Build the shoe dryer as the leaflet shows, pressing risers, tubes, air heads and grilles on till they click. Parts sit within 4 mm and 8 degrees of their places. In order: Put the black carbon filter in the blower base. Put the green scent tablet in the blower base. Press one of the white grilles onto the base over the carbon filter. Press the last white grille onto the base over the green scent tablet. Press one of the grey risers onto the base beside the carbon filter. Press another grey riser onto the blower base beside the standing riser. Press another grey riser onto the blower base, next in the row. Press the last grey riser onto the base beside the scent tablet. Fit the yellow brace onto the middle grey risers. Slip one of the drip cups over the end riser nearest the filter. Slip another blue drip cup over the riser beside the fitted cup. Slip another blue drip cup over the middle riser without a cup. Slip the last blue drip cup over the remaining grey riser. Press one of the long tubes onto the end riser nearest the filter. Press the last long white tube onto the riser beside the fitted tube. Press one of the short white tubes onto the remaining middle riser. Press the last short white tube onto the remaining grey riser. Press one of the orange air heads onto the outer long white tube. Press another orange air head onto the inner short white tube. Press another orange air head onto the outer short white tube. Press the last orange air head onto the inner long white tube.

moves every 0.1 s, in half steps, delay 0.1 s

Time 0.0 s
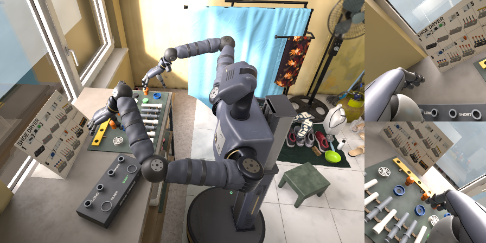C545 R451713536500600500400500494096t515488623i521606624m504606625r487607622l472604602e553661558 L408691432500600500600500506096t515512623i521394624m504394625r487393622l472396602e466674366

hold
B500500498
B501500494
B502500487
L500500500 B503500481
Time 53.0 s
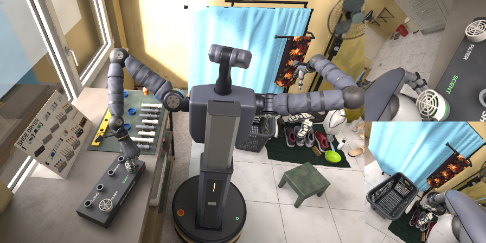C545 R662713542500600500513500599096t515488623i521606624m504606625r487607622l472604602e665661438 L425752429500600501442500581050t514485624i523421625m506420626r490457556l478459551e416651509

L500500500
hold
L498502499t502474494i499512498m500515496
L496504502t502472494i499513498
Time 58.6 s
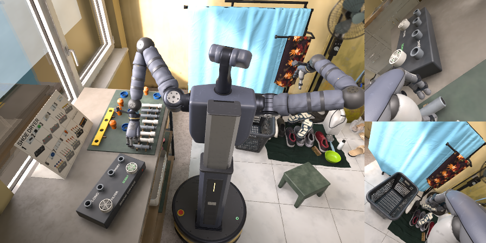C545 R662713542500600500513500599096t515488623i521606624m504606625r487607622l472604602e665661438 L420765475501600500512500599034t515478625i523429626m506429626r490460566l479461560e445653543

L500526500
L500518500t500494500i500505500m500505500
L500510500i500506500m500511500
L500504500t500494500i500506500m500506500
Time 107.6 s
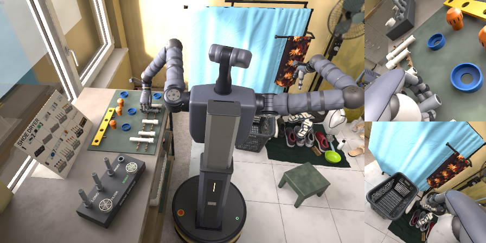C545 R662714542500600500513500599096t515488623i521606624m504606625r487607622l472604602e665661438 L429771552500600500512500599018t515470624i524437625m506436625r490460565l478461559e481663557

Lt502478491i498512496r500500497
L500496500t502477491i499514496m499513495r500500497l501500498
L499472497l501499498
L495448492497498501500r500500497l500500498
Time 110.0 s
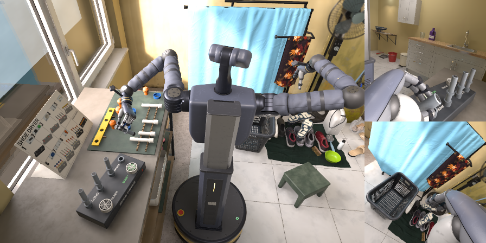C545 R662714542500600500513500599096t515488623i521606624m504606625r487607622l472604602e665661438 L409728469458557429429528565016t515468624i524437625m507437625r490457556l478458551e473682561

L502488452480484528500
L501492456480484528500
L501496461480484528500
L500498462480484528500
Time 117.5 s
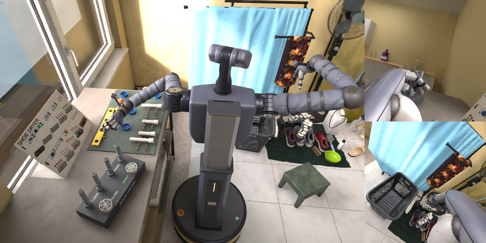C545 R662714542500600500513500599096t515488623i521606624m504606625r487607622l472604602e665661438 L381740482428533439464558573054t515488624i524419625m507419625r490460566l478461560e476716558

L464504532494526472500
L465504533495526473500
L469506530495526473500
L472508530494526472500
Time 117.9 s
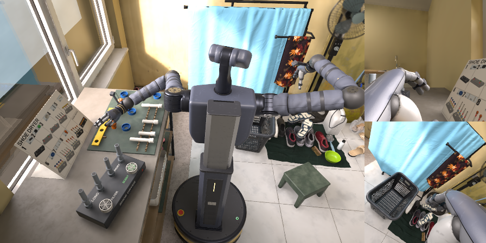C545 R662714542500600500513500599096t515488623i521606624m504606625r487607622l472604602e665661438 L373742490426547451491565575054t515488624i524419625m507419625r490460566l478461560e477713559

L476508530493526474500
L479506529494526475500
L484508530495528473500
L487508528495528473500
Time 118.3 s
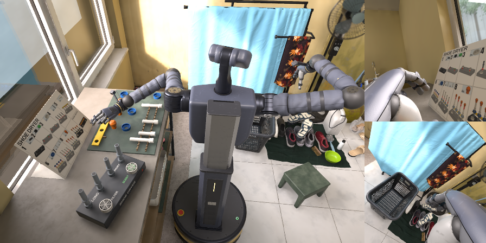C545 R662714542500600500513500599096t515488623i521606624m504606625r487607622l472604602e665661438 L367744497429559463519568571054t515488624i524419625m507419625r490460566l478461560e477710560

L491508525494528475500
L491508525497528475500
L493508526497528475500
L497508524497528475500
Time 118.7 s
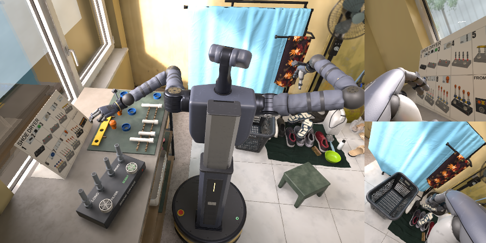C545 R662714542500600500513500599096t515488623i521606624m504606625r487607622l472604602e665661438 L365747503435572475547563562054t515488624i524419625m507419625r490460566l478461560e478706561

L497508524497528475500
L498508522497528475500
L500508523497528475500
L501508522499528476500
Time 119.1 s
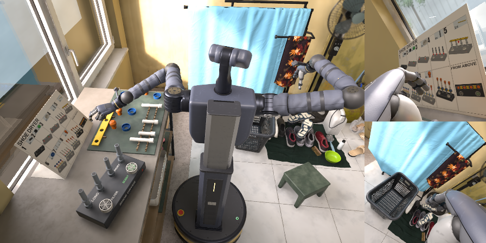C545 R662714542500600500513500599096t515488623i521606624m504606625r487607622l472604602e665661438 L365749510448584487572552546054t515488624i524419625m507419625r490460566l478461560e476701562

L501508522499528476500
L501508522497528475500
L501510524497528475500
L502512523499528476500
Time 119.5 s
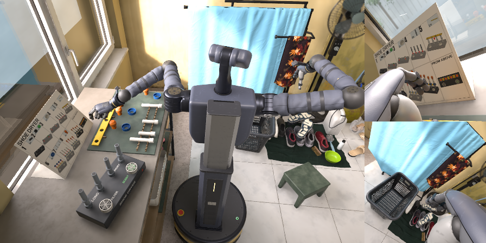C545 R662714542500600500513500599096t515488623i521606624m504606625r487607622l472604602e665661438 L366751514461592494587539530054t515488624i524419625m507419625r490460566l478461560e472698562

L502512523500528474500
L500514523498528473500
L500518523497528475500
L502522523499526476500
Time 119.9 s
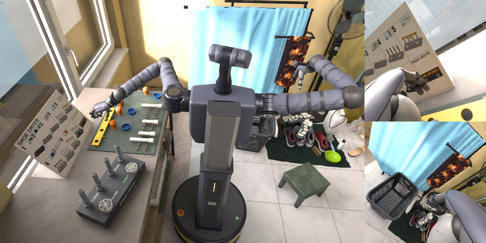C545 R662714542500600500513500599096t515488623i521606624m504606625r487607622l472604602e665661438 L367754520479598499597521510054t515488624i524419625m507419625r490460566l478461560e465692561

L502524523500524477500
L502528520498522480500
L500534514499516487500
L499530509500510493500
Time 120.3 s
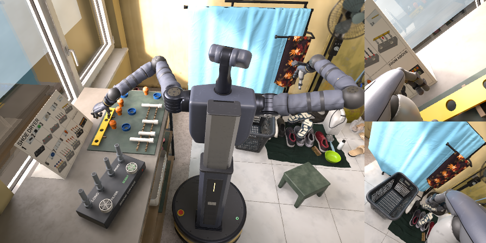C545 R662714542500600500513500599096t515488623i521606624m504606625r487607622l472604602e665661438 L368760524496600500600504492054t515488624i524419625m507419625r490460566l478461560e458689559

L501516503500504496500
hold
L500500500
hold
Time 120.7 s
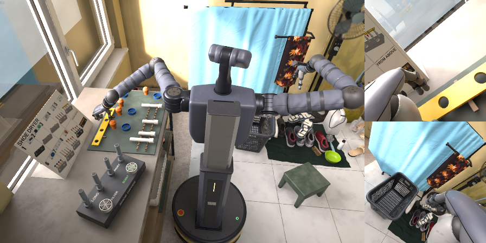C545 R662714542500600500513500599096t515488623i521606624m504606625r487607622l472604602e665661438 L368764526500600500599500487054t515488624i524419625m507419625r490460566l478461560e456691558

L498504499
L498512496
L499520494499498502500
L499528494
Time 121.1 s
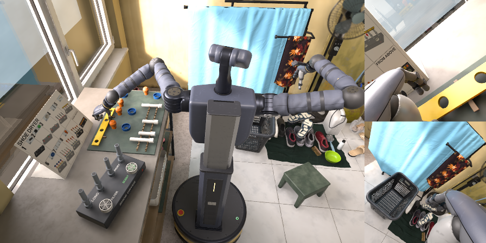C545 R662714542500600500513500599096t515488623i521606624m504606625r487607622l472604602e665661438 L368765525500600500599500487054t515488624i524419625m507419625r490460566l478461560e455692558

L499530497t500493500i500507500m499507500
L500524500t500494500i500506500m500506500
L500516500t500487499i500506499m500505499r500500499l501500499
L500508500t500496500i500504500m500504500r500501500l501500500
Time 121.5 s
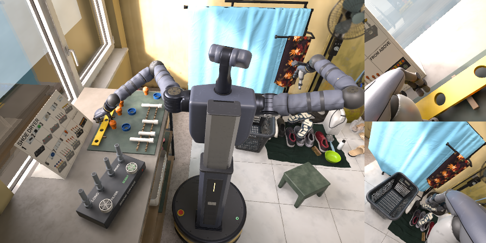C545 R662714542500600500513500599096t515488623i521606624m504606625r487607622l472604602e665661438 L368771525499600500599501488045t515484624i524424625m506424625r490460566l478461560e455696558

Lt500502500i500504500m500504500r500500501
Lt500496500i500502500m500502500r500499500
Lt501481496i499507499m500507498r500499498l500500498
Lt503466490i499512497m499511496r500500497
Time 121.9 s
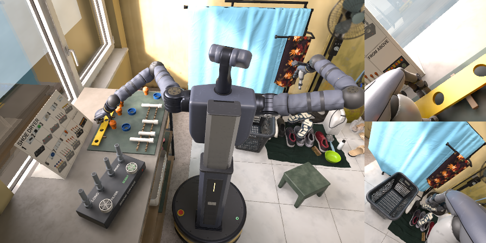C545 R662714542500600500513500599096t515488623i521606624m504606625r487607622l472604602e665661438 L368772525499600500599501488040t515482624i524427625m507427625r490460566l479461560e455697558

Lt503466488i498515496m499514495r500500497l500500497
Lt503466488i498518495m499517494r500500497l501500497
Li498519495r500500497
L500490500r500500497l501499498
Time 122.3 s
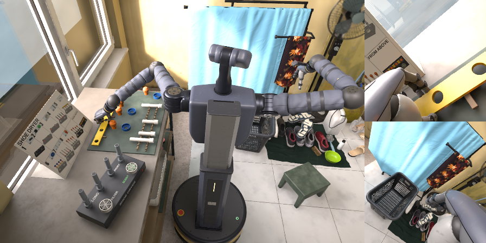C545 R662714542500600500513500599096t515488623i521606624m504606625r487607622l472604602e665661438 L368772525499600500599501488036t515477624i523426625m506427625r490460563l479461556e455697558

L500466500r500500497l500500498
L500438496501494498500
L499416487501484498500r500499497l500500498e504428500
L498412480499474497500
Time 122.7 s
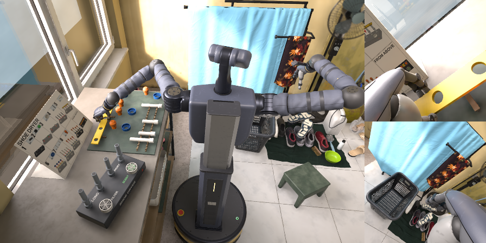C545 R662714542500600500513500599096t515488623i521606624m504606625r487607622l472604602e665661438 L368765525500600500599500490036t515478624i523427625m506427625r490460559l479460554e456692558

L499428476499468497500
L497448475499464497500r499499498l500499499
L496460476499462497500
L496468476499462497500
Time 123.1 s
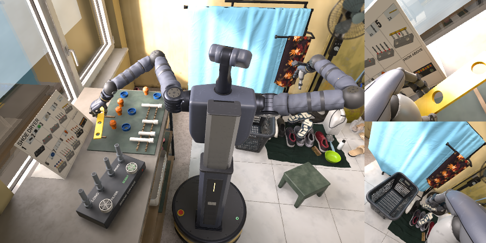C545 R662714542500600500513500599096t515488623i521606624m504606625r487607622l472604602e665661438 L367749520502600500599498513036t515478624i523427625m506427625r490459557l479460552e457679557

L497472475500462496500t503467489r500498499l500499499
L497476475499462494500
L497478475498462496500
L500478474499462497500t502468489i499518496m500516495
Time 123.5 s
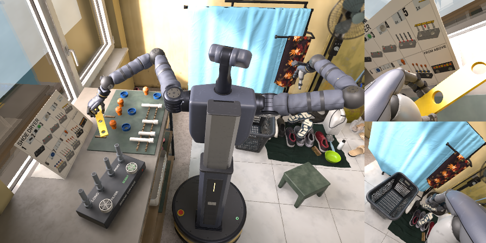C545 R662714542500600500513500599096t515488623i521606624m504606625r487607622l472604602e665661438 L367743514504600501592495540036t515478624i523427625m506427625r490457556l478458551e457677557

L502478471500462496500
L502478466500462496500t502469490i499517496
L503476464499462497500t503470490i498516496m499516495
L504476463499462497500t503471491i498515496m499515495
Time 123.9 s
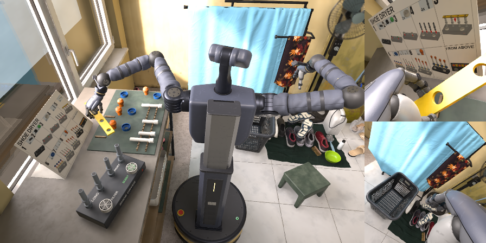C545 R662714542500600500513500599096t515488623i521606624m504606625r487607622l472604602e665661438 L367738508507600502576493564036t514478624i524427625m507426625r490457556l478458551e455681557

L507476459499462497500t503472491
L510474454499462497500t503473492i498515497e471502489
L511472448501462498500t504473492m499514495e474494489
L514472443501462498500
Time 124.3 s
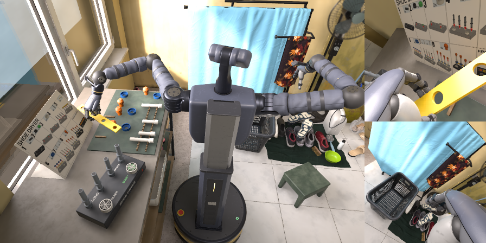C545 R662714542500600500513500599096t515488623i521606624m504606625r487607622l472604602e665661438 L369733499507600504555493583036t514478624i524427625m507427625r490457556l478458551e450683556

L520470437499462497500
L522468431499464497500
L526470424501464498500t502471491i499516496m499514495
L528472421501462498500
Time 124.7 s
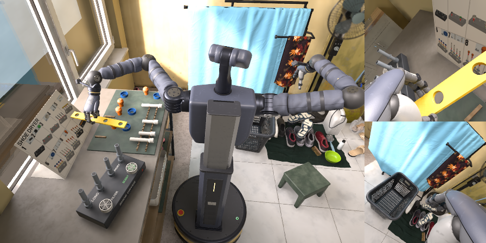C545 R662714542500600500513500599096t515488623i521606624m504606625r487607622l472604602e665661438 L372727486507600506529492595036t516478624i523427626m506427625r490457556l478458551e443683552

L528476421498462499500
L525478422498462499500e454496469
L524482423498462499500e453498466
L522486424497462498500e452504463
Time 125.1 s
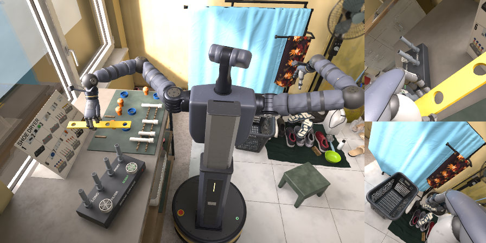C545 R662714542500600500513500599096t515488623i521606624m504606625r487607622l472604602e665661438 L378721469505600508501492600036t515478624i524427625m506427625r490457556l478458551e433682546

L521488426497464498500e451504458
L520490427497464501500
L520494430497462501500
L517496431496462500500
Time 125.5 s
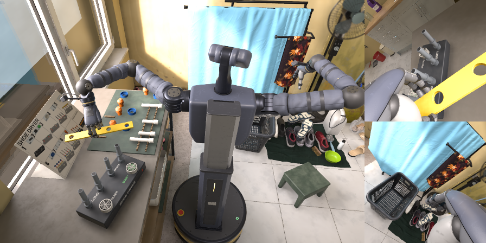C545 R662714542500600500513500599096t515488623i521606624m504606625r487607622l472604602e665661438 L383719453503600508473493596036t515478624i524427625m506427625r490457556l478458551e423683537

L516496432496462500500
L515498434496462500500
L515500434496464500500
L516500432496464500500
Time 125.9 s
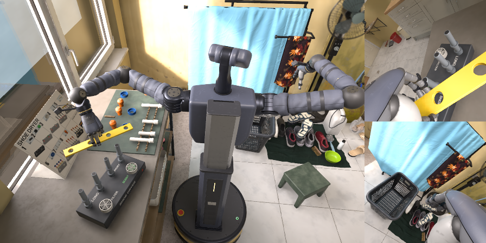C545 R662714542500600500513500599096t515488623i521606624m504606625r487607622l472604602e665661438 L387718438502600506446496584036t515478624i524427625m506427625r490457556l478458551e413685525

L516500432497462501500
L515504434497462501500
L515508434496464500500
L514512436496464500500
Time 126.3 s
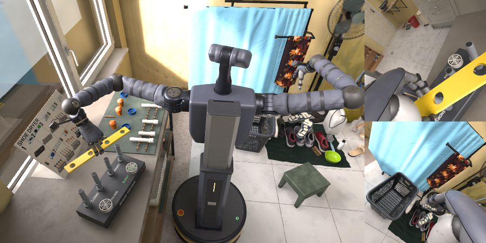C545 R662714542500600500513500599096t515488623i521606624m504606625r487607622l472604602e665661438 L390719421500600503423499563036t515478624i524427625m506427625r490457556l478458551e403688506

L514516440497466501500
L511522448497472501500
L509528463497480501500
L507526478499488502500
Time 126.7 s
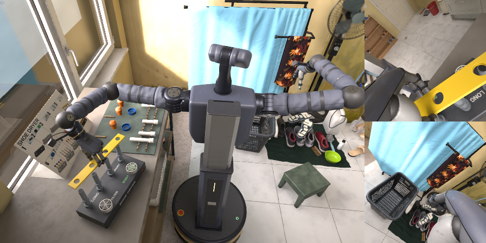C545 R662714542500600500513500599096t515488623i521606624m504606625r487607622l472604602e665661438 L393722410500600500411500545036t515478624i524427625m506427625r490457556l478458551e400689496

L503514492500496500500
hold
hold
hold
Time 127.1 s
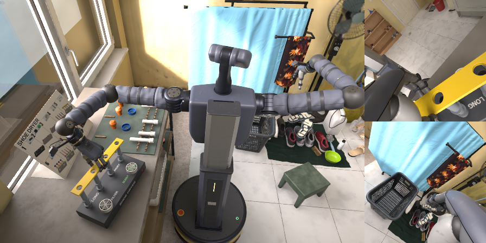C545 R662714542500600500513500599096t515488623i521606624m504606625r487607622l472604602e665661438 L393726407500600500409500541036t515478624i524427625m506427625r490457556l478458551e400690493

L500500500t504471491i498516496m500515495
L497504498503500499500
L496508500504498498500
L497508498
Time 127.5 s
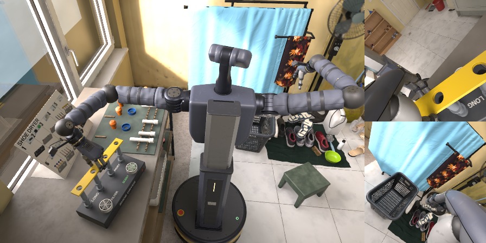C545 R662714542500600500513500599096t515488623i521606624m504606625r487607622l472604602e665661438 L393727407500600501409500541036t516478624i524427625m507427625r490457556l478458551e400690492

L498510499501500498500
L500510500
L502510501
L502510501
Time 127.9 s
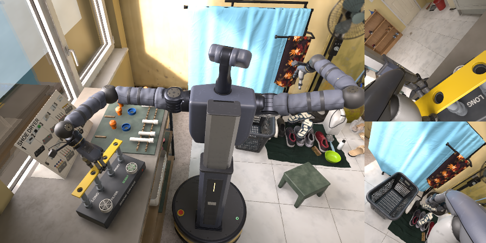C545 R662714542500600500513500599096t515488623i521606624m504606625r487607622l472604602e665661438 L393729407501600502408501540036t516478624i524427625m507427625r490457556l478458551e399690491

L500512500
L500510500
L500506500
L500502500
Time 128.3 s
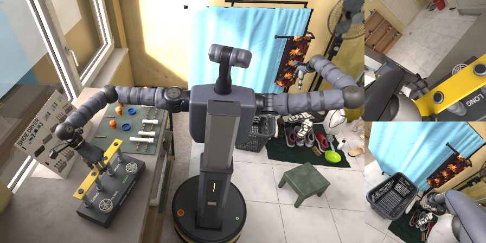C545 R662714542500600500513500599096t515488623i521606624m504606625r487607622l472604602e665661438 L393731407501600502409501540036t516478624i524427625m507427625r490457556l478458551e399690492

hold
hold
L500508500
L500520500
L500526500
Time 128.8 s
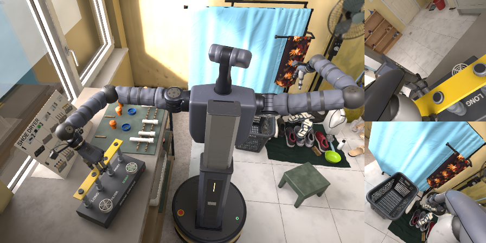C545 R662714542500600500513500599096t515488623i521606624m504606625r487607622l472604602e665661438 L393732407501600502409501540036t516478624i524427625m507427625r490457556l478458551e400690492

L500530500
L500532500
L500530500
L500528500
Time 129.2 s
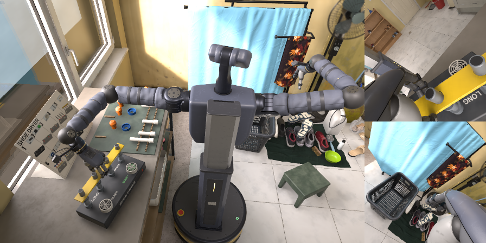C545 R662714542500600500513500599096t515488623i521606624m504606625r487607622l472604602e665661438 L393739407501600502409501540036t516478624i524427625m507427625r490457556l478458551e400690492

L500526500
L500522500
L500516500
L500508500
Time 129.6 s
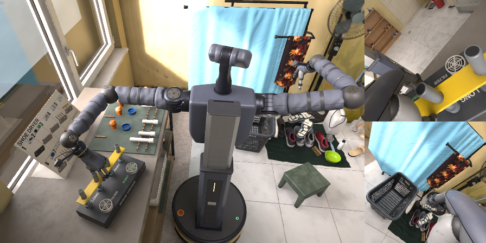C545 R662714542500600500513500599096t515488623i521606624m504606625r487607622l472604602e665661438 L393744407502600502409501540036t516478624i524427625m507427625r490457556l478458551e400691492

Lt502471491
hold
hold
Lt501485497i499508498m500507498
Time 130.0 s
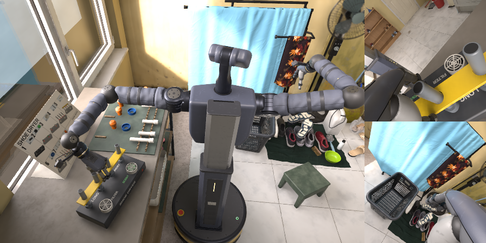C545 R662714542500600500513500599096t515488623i521606624m504606625r487607622l472604602e665661438 L393746407501600502409501540036t516478624i524427625m507427625r490457556l478458551e400691492

L500498500t501500500i500500501m500501500
Lt500501500i500498500m500498500
L500494500t500502500i500497500m500497500
L500474500t500503500i500496500m500496500
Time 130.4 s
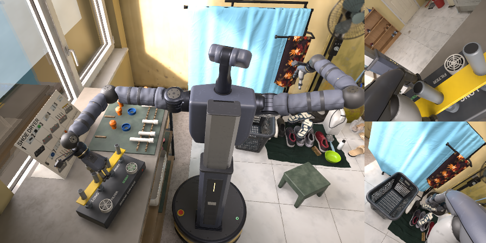C545 R662714542500600500513500599096t515488623i521606624m504606625r487607622l472604602e665661438 L393745407501600502409501540039t516480624i524426626m507426625r490457556l478458551e400691492

L500450500t500508500i500493500m500493500r500501502l500501501
L502426501t500506500i500496500m500496500r500504504l501503503
L502412508r500501505l501502505
L499418535500504500500t500508500i500492500m499492500r500501503
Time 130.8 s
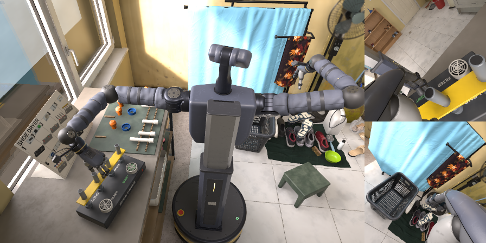C545 R662714542500600500513500599096t515488623i521606624m504606625r487607622l472604602e665661438 L393736407501600502409501540052t515486624i524420626m507419625r490458557l478460552e400690492

L496438566500508500500r500500506l500500502
L496462589501510498500l500500502
L497480602501512498500m500498500r500501504
L498494605499512497500r500500502l500500502
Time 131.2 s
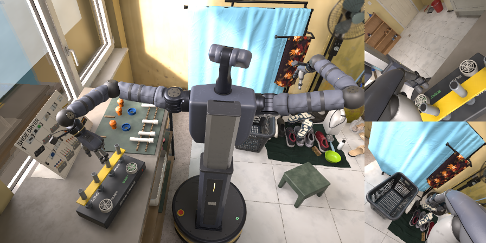C545 R662714542500600500513500599096t515488623i521606624m504606625r487607622l472604602e665661438 L392722420501600502411501545066t515494624i524412626m506412625r490460564l478461556e402688503

L497502602499512497500e545484594
L499508603500512500500l500500502
L502514603502512501500
L503522601500512500500l501500501
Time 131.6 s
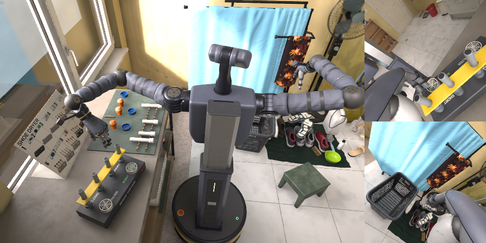C545 R662714542500600500513500599096t515488623i521606624m504606625r487607622l472604602e665661438 L392722442502600501415501553068t515495624i524412626m506412625r490460566l478461558e412686524

L504528599500512500500l501500501
L505534598502510501500
L508538597502510501500e564504559
L510542593500512500500
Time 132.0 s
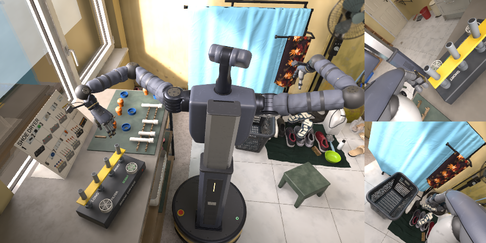C545 R662714542500600500513500599096t515488623i521606624m504606625r487607622l472604602e665661438 L393728464501600501420501560068t515495624i524412626m506412625r490460566l479461560e425687540

L510544593499512502500
L513546593501512503500
L515548592502512501500e567516540
L518550589502512501500e566510534
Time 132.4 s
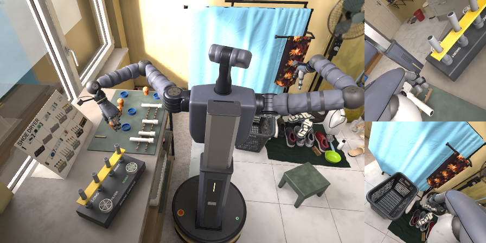C545 R662714542500600500513500599096t515488623i521606624m504606625r487607622l472604602e665661438 L395737485500600500426500567068t515495624i524412626m506412625r490460566l479461560e441691551

L517552586500514500500
L518554584500514500500
L519556583500514500500
L516560569501512498500
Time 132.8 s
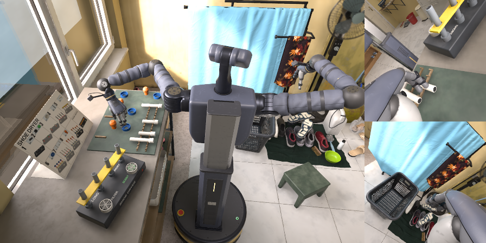C545 R662714542500600500513500599096t515488623i521606624m504606625r487607622l472604602e665661438 L399749504500600499433500574068t515495624i524412626m506412625r490460566l479461560e455695558

L512560552503508499500e529520506
L507552530502504501500e515516502
L505540515500502500500
L501522506
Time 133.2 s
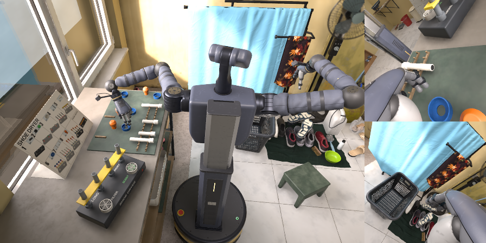C545 R662714542500600500513500599096t515488623i521606624m504606625r487607622l472604602e665661438 L402761515500600500438500578068t515495624i524412626m506412625r490460566l479461560e462700560

L499508502
hold
hold
L500508496
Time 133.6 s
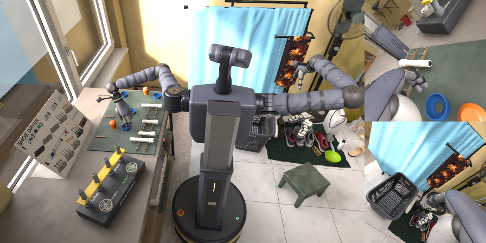C545 R662714542500600500513500599096t515488623i521606624m504606625r487607622l472604602e665661438 L402764516500600500438500579068t515495624i524412626m506412625r490460566l479461560e463702559

L500518496
L500528496
L499532497t500496500i500503500m500504500
L498528499t500488500i500511500m500512500
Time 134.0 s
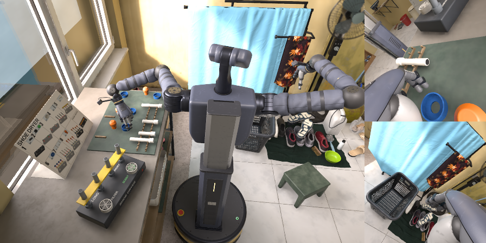C545 R662714542500600500513500599096t515488623i521606624m504606625r487607622l472604602e665661438 L402769515500600500438500579067t515495624i524412626m506412625r490460566l479461560e462704559

L500520500m500512500
L500510500t500499500i500499500m500501500
Lt500494499i500500499m500502499r500500499l500500499
Lt501485498i499505499m500506498r500500497l500500497
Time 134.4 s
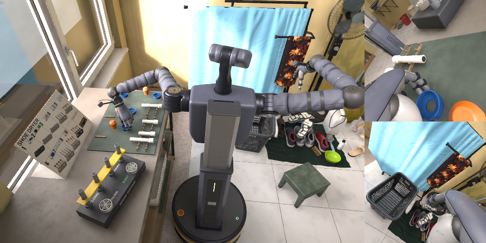C545 R662714542500600500513500599096t515488623i521606624m504606625r487607622l472604602e665661438 L402772515500600500438500579053t515487625i524418626m506420626r490460566l479461560e462706559

Lt501478496i499511498m500511497
L500500500i499510499m500511498r500500497l501500497
Lt501479496i499511499m500513498r500500497l501499498
Ll501499498
Lr500500497l500500498
